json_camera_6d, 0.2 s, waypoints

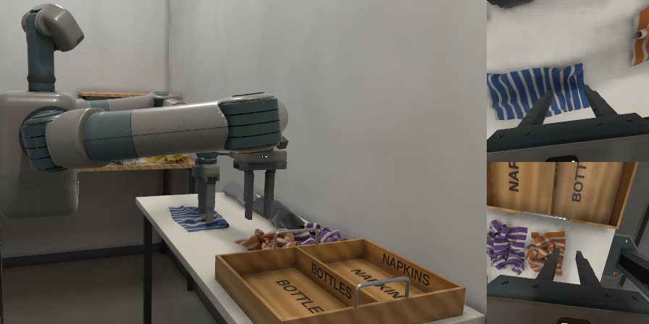R 37 133 1198, -4 99 16, -92 3 -40, 41. L -121 166 1502, -3 99 16, 35 16 -92, 80. Base. Camera 445, 4 -99 -16
{"right": {"position": [0.037, 0.133, 1.198], "rotation": [0.399, 0.162, -0.902, -0.916, 0.029, -0.400], "gripper": 0.041}, "left": {"position": [-0.121, 0.166, 1.502], "rotation": [0.936, -0.025, 0.352, 0.351, 0.159, -0.923], "gripper": 0.080}, "base": [0.000, 0.000, 0.000]}

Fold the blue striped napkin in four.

{"right": {"position": [0.037, 0.132, 1.198], "rotation": [0.399, 0.162, -0.902, -0.916, 0.029, -0.400], "gripper": 0.041}, "left": {"position": [-0.135, 0.151, 1.539], "rotation": [0.935, -0.022, 0.354, 0.353, 0.156, -0.923], "gripper": 0.092}, "base": [0.000, 0.000, 0.000]}
